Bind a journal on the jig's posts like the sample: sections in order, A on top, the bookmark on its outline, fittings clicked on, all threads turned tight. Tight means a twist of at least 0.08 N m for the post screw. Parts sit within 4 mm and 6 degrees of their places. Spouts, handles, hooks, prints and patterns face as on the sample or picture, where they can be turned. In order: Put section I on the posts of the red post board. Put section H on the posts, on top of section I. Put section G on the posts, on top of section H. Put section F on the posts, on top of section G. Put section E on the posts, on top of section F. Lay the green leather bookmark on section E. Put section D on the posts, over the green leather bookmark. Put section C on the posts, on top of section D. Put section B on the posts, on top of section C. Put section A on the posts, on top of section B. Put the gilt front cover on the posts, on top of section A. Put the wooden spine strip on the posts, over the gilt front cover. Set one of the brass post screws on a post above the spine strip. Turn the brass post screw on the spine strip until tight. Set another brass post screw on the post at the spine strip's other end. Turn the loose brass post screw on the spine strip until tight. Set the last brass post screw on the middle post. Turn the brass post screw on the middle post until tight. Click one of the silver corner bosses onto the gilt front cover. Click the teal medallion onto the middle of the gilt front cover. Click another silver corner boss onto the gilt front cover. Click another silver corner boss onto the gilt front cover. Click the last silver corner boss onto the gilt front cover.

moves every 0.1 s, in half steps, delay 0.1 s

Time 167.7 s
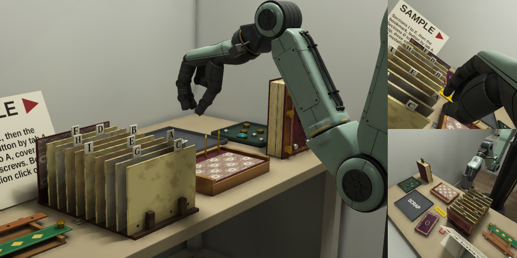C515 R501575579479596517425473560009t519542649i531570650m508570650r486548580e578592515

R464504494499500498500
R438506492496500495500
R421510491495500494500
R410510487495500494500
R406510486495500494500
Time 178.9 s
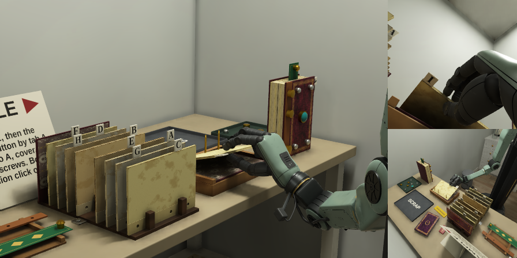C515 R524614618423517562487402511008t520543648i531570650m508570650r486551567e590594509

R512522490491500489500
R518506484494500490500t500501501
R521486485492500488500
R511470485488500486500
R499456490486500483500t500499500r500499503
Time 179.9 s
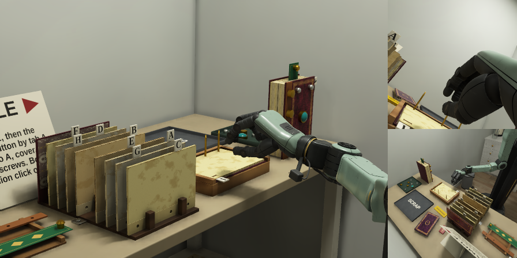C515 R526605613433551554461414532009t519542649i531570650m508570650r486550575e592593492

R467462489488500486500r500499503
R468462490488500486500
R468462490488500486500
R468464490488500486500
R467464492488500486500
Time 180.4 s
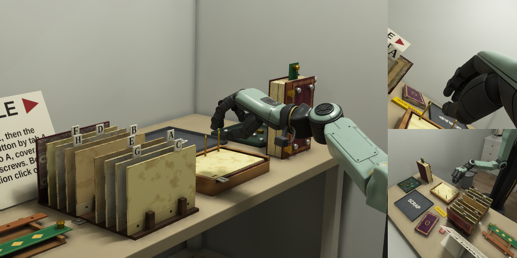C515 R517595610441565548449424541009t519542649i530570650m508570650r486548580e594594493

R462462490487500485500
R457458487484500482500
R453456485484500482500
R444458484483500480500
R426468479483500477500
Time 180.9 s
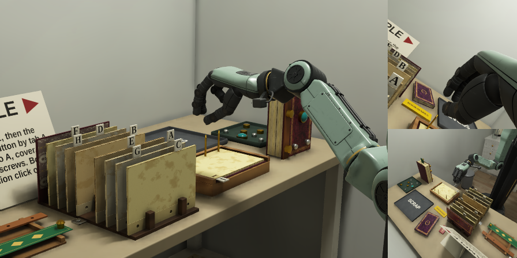C515 R506584606453579538438439550009t519542649i530570650m508570650r486548580e590594503

R408476473483500477500
R400488467483500480500
R399498465486500483500
R400500467486500483500
R400500467486498483500
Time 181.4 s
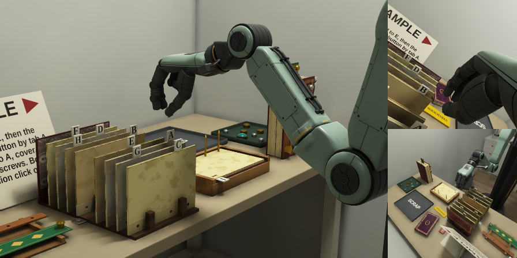C515 R482580598470592525429461558009t519542649i530570650m508570650r486548580e573591520

R399500468487498485500
R399502468487500485500
R405502468487500485500
R420506471488500486500
R452518483493500492500
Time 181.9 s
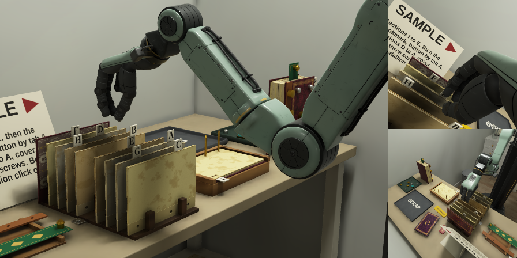C515 R455581588485598512424481562009t519542649i530570650m508570650r486548580e549581529

R481526493
R497518500498498501500
hold
hold
R500500500
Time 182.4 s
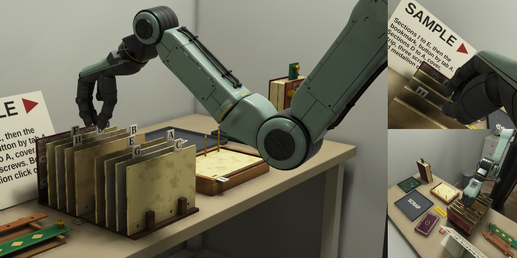C515 R449585586489599509423486562009t519542649i530570650m508570650r486548580e544578529

R500504500
R501518502
R501532504
R500540503
R500540500
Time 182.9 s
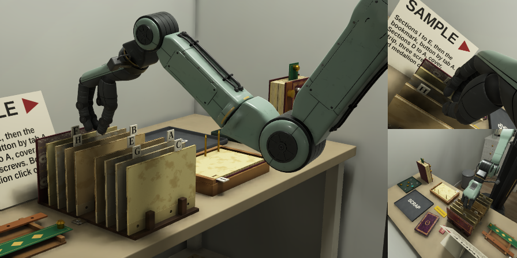C515 R449589586489599509423486562009t519542649i530570650m508570650r486548580e545579528

R502534499
R502524499
hold
R500504500
R500502500m500501500
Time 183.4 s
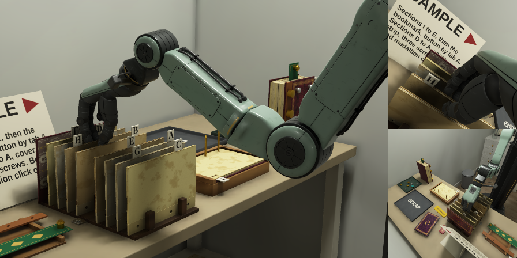C515 R449596586489599509423486562009t519542649i530570650m508570650r486548580e548581527

hold
Rt500502500i500499500m500498500
Rt500505500i500496500m500495500
hold
Rt500505500i500496500m500495500
Rt500499500i500496500m500501500
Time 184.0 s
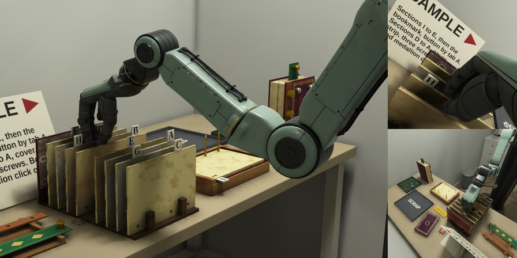C515 R449596586489599509423486562003t519545649i531567650m508567650r486548580e548581527

Rt501507498i500498499m500497499r500500499
Rt502517494i499494497m499493496r500500497
Rt503526489i498490495m499489494r500500496
Rm499489494
Ri497489495m499488494r500500497
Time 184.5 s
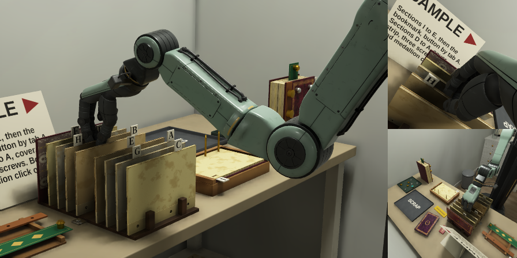C515 R449596586489599509423486562000t520548648i531566649m508566649r486548576e548581527

R500496500t502523491i497489496r500500497
R498480501499500498500r500500497
R497460503497500497500r500501497
R501442504497500497500r500501497
R509432513497500497500
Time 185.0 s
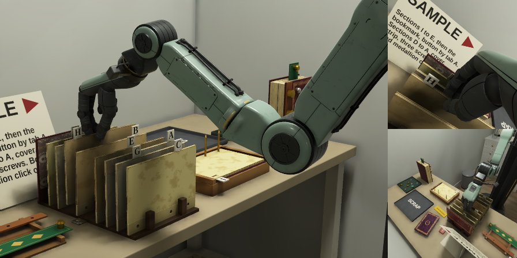C515 R449591586490599508423488562000t519547648i530566649m509566649r486549572e546580528

R522426529r500501497
R535426547500500500500
R548438562
R557454570501500502500r500502498
R563476577
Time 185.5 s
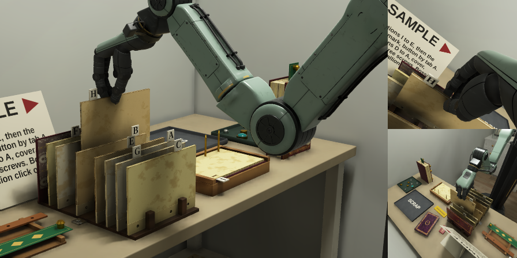C515 R458572598490599507423488563000t519547648i530566650m509566649r486550569e542574537

R567490582
R567496582
R566498583
R566498583
R568496576503502500500
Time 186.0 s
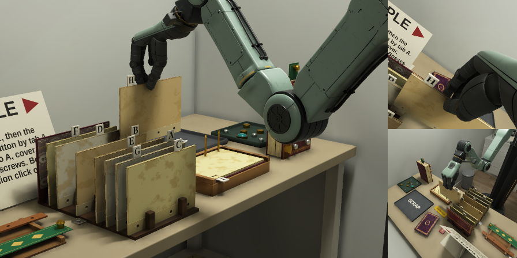C515 R476570621490599508423487562000t519547648i530566650m509566649r486552567e549572549

R571496558509502508500
R570498532514500517500
R562502505520500523500
R554506486522500526500
R547510478523500527500
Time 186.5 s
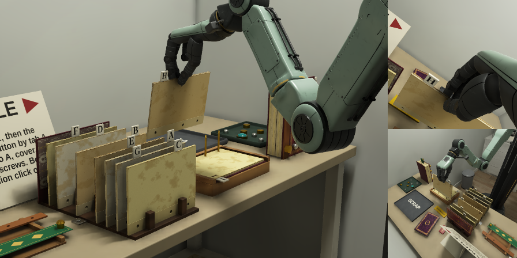C515 R493570631477595519426470560000t519547648i530566650m509566649r486552567e563578550

R547512478522500529500
R546516479522500529500
R546520479522500529500
R544522481523500527500
R543524482523500527500
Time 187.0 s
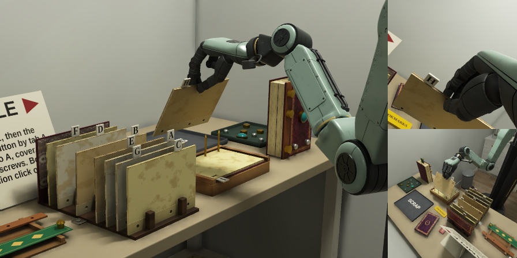C515 R505573626453579538438439550000t519547648i530566650m509566649r486552567e580590527

R539526485521500527500
R536528487519500526500
R533526490518500521500
R528524492516500518500
R523522493514500520500
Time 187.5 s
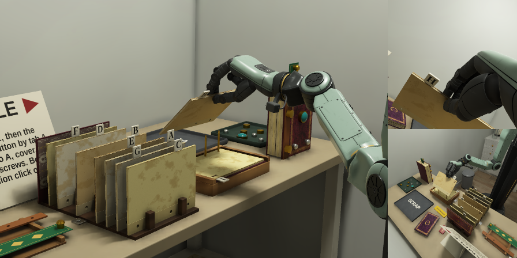C515 R515579623437558552455419536000t519547648i530566650m509565649r486552567e589594508

R522524492514498520500
R520524493514498517500
R520522496514500517500
R522524495514500520500
R522526495517500520500
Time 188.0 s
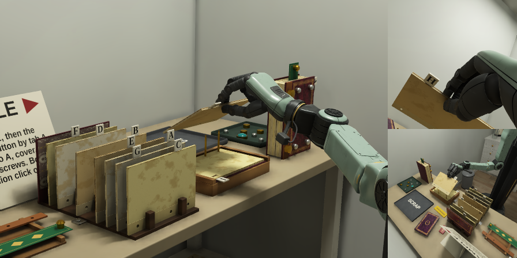C515 R521584621428539558470408525000t520547648i530566650m509565649r486552567e591594501

R521528497517500520500
R521532500517500523500
R521536500520500523500
R515538505516500518500
R509536511509500511500
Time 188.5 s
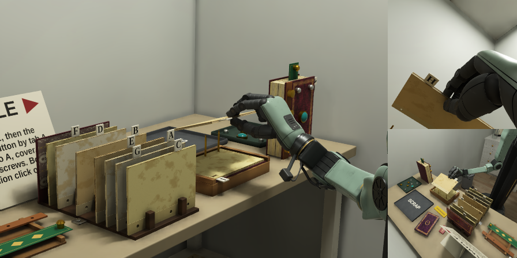C515 R527593621423512563491401508000t520547648i530566650m509565649r486552567e590594505

R502522509504500505500
hold
hold
hold
R502510499504498502500
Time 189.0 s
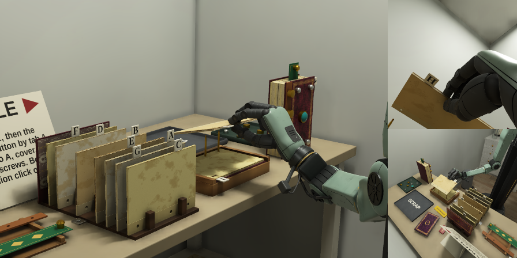C515 R527596622423509563493400506000t520547648i530566650m509565649r486552567e590594508

R503522497508498506500
R503528497509498508500
R502526496508498506500
R502526496507498505500
R502524499505498503500
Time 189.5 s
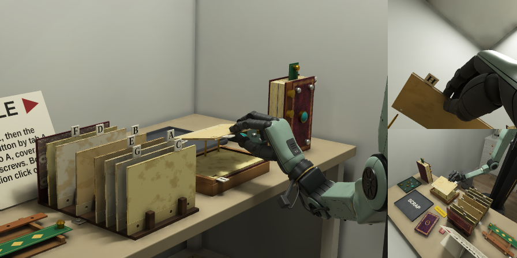C515 R528603621422500562498400498000t520547648i530566650m509565649r486552567e589593515

R500522500503500503500
R500518500501500502500
R500518500
R500516500501500502500
hold
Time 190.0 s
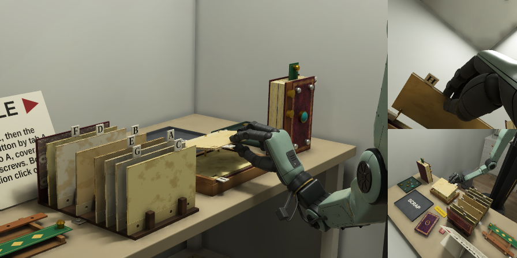C515 R528607621422498562500400497000t520547648i530566650m509565649r486552567e588592520

R500502500
hold
hold
Rt501512496i499494498m499494498
Rt499500500i500499500m500499500
Rt500499500i500501500m500501500
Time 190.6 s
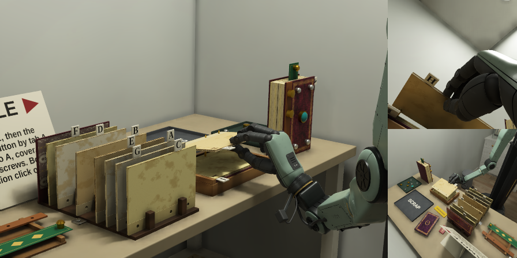C515 R528608621422497562501400496000t520547648i530566650m508566649r486552567e588592521

hold
Rt500500499i500501499m500501499
Ri500501500m500501500
Rt500499500i500503500m500502500
Rt500499500i500502500m500502500
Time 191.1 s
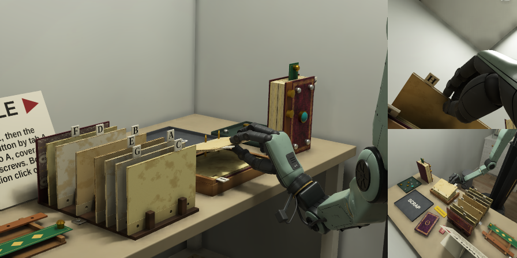C515 R528608621422497562501400496005t519544648i530569650m509568649r486552567e588592521

R500502500499500498500i500501500
R498504501493500495500i500499500
R497504503491502492500
R497504503491502492500
R498508501489502491500
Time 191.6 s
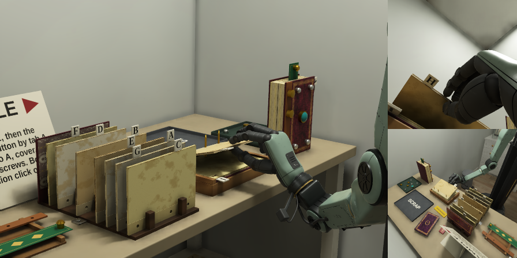C515 R528609622422503562497400501008t519543648i530569650m509569649r486552567e588593518

R500514503487502488500t501501499
R498520501487500485500
R499524498486500483500
R505522496487500485500
R514516488491500489500
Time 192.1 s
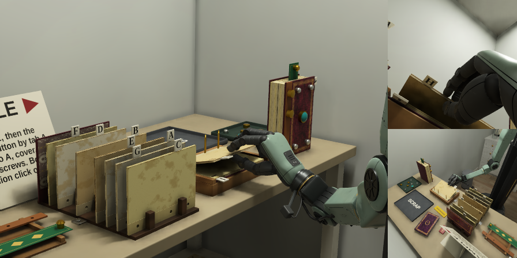C515 R527614622424520561485402513007t520543648i530569650m509569649r486552567e589593512

R520502483492500491500t500500501
R520482483490500488500
R510464487489500484500r500500501
R495452488486500480500t500499500i500501500m500501500r500498505
R485448489483500480500r500496508
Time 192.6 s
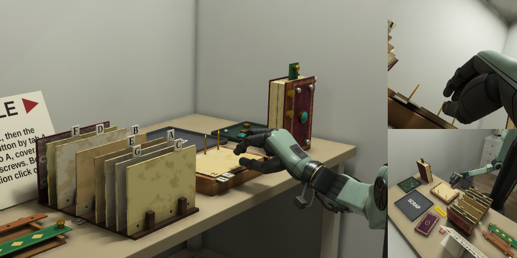C515 R531613618427535558473406522007t520543648i530569650m509569649r486552567e591594501

R481448490484500482500r500497508
R474452488486500483500r500499506
R467460486487500485500r500500505
R463462484488500486500
R460462484490500485500
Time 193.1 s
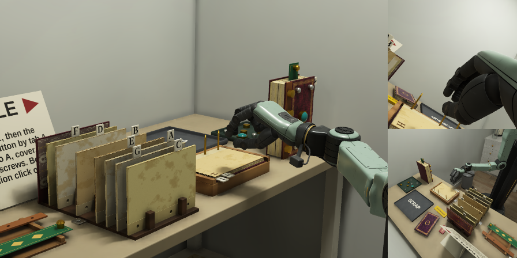C515 R524600614436557551456418536009t520542648i530570650m509570649r486549578e592594493

R460462484489500484500
R463464484487500485500
R463464484488500486500
R460462484487500485500
R456460482486500483500
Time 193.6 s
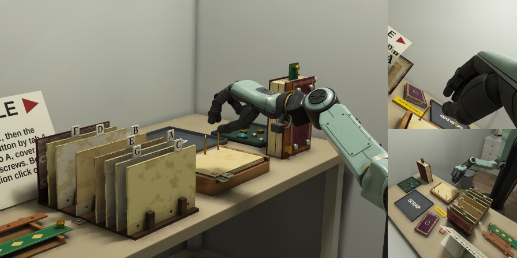C515 R515591610445570545446428544009t520542648i530570650m509570649r486549579e593594496

R452458478484500482500
R450460472483500480500
R444466453480500477500
R437476433479500476500
R438488419479500476500
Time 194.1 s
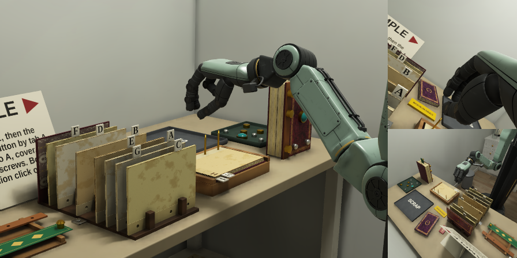C515 R502581602459585533434448554009t520542648i530570650m509570649r486549579e587594508

R444496413480500477500
R447500411482498479500
R446502412482498479500
R447502416483498480500
R453506424484498482500
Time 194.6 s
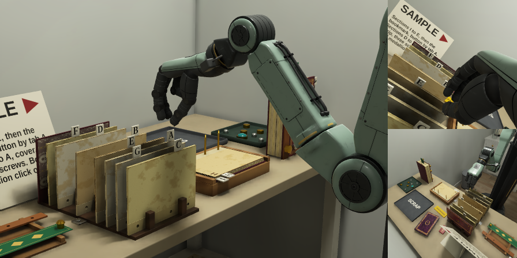C515 R487580577479596517426473561009t520542648i530570650m509570649r486549579e574592514

R469518448488500486500
R485526476
R496518495
R501508502
hold
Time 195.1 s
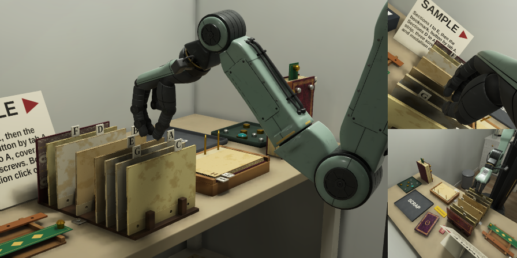C515 R480585565489599509424485563009t520542648i530570650m509570649r486549579e568591514

R500500500
R500502500
R500514500499498498500
R500530500
R498538501
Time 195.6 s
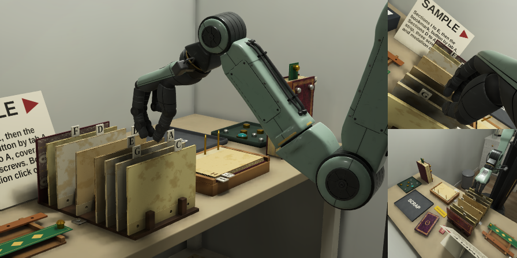C515 R480587565489599509423486562009t520542648i530570650m509570649r486549579e570591513

R500540500
R502534499
R502528499
R500516500
hold
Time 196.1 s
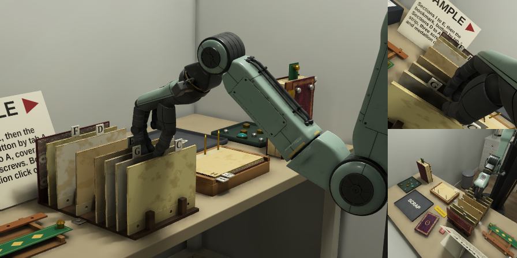C515 R480596565489599508423486562009t520542648i530570650m509570649r486549579e574592511

hold
Ri500499500m500499500
Rt500504500i500496500m500496500
hold
Ri500496500m500496500
Rt500499500i500495500m500499500
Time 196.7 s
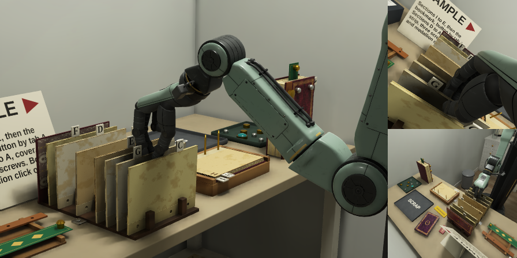C515 R480596565489599509423486562003t520545648i530567650m509567649r486549579e575592511

Rt500504499i500498500
Rt501514495i499495497m499495497r500500497
Rt502523491i498492495m499491495r500500496
Rt503524490i498489495m499490495
Rt503522491r500500497
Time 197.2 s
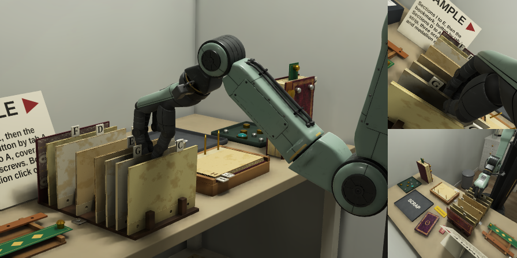C515 R480596565489599509423486562000t520547647i531566649m508566649r486549576e575592511

R500498500r500500497
R500482500499500498500i497489496r500500497
R500462503497500497500r500501497
R502446509497500497500r500501497
R510438518497500497500
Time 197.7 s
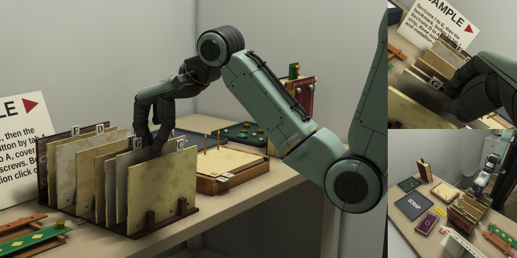C515 R480589566491599508423488562000t520547648i531566650m509566649r486549571e570591514

R529442541499500498500r500501497
R550452565500500500500
R563470580501500502500
R567486585r500502498
R569494583
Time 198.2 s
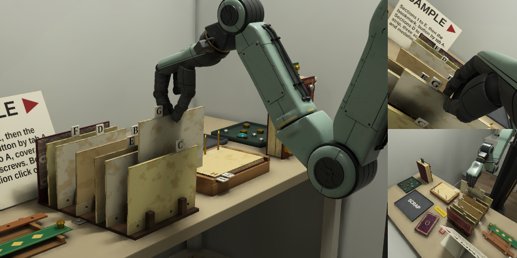C515 R492579581490599507423488562000t520547648i531566650m509566649r486550568e567589522

R569496583
R569496583
R569496583
R567496582503500503500
R567494575507502508500
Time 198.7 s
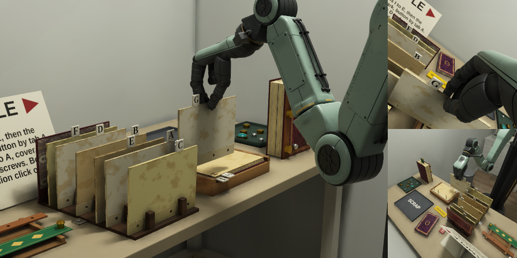C515 R511578604490599507423487562000t520547648i531566650m509566649r486552567e572587533

R552494548516502515500
R534496518522500523500
R525498502523500527500
R520500499525502529500
R520506502525502529500
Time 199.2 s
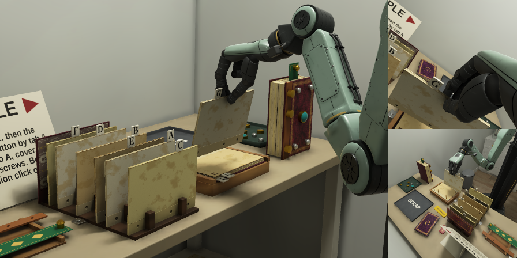C515 R522576613471593523428463558000t520547648i531566650m509566649r486552567e582590527

R518510503523500530500
R518512503522500529500
R517514504523500527500
R515518505525500529500
R515522505523500530500
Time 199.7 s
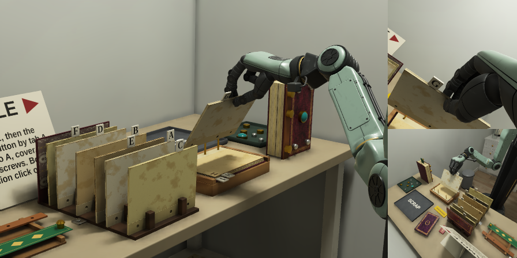C515 R525578615448574542442433546000t520547648i531566650m509566649r486552567e590594507

R514522507521500527500
R509520508520500523500
R507520508518500521500
R508522509518500521500
R506522510520500523500
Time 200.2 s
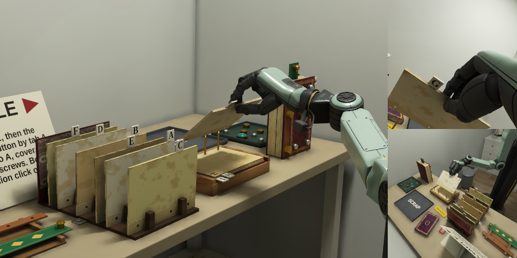C515 R528584618432549555462413530000t520547647i531566650m509566649r486552567e591594497

R503522510518500524500
R502524511517500523500
R500526513518500521500
R499530517520500523500
R500532518520500523500
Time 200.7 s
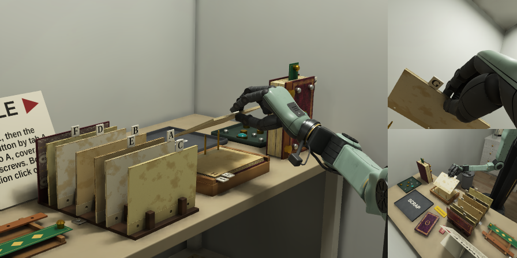C515 R529589621425526561480403516000t520547647i531566650m509566649r486552567e591594500

R503534519514500517500
R503530516509500511500
R501516507t502521492i497488495
hold
hold
